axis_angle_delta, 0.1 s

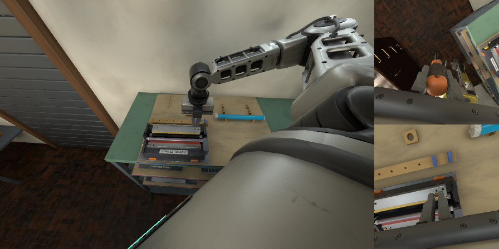R 343 -280 101, 1 0 -100, -65 -76 -1, 8. L 336 250 371, 0 0 -100, 0 -100 0, 33. Base. Head -38 51. Camera 100 -46 504, 50 -38 -78, -61 -79 0

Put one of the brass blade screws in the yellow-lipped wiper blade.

right position: -1.3 -0.7 -1.7; rotation: -0.33 0.94 0.09 0.4; gripper: 0.0
left position: 0.0 0.0 0.0; gripper: 0.0
base: 0.0 0.0 0.0
